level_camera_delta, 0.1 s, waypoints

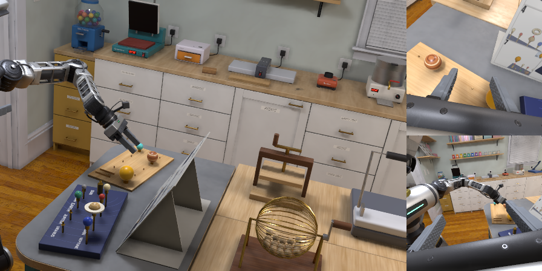R -520 568 1357, 29 7 95, 95 -13 -28, 110. L -144 820 1754, 76 65 -6, -7 0 -100, 60. Camera 1826, 5 39 92, 99 -13 0

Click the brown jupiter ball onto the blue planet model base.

R500500500 L547535599500480499503
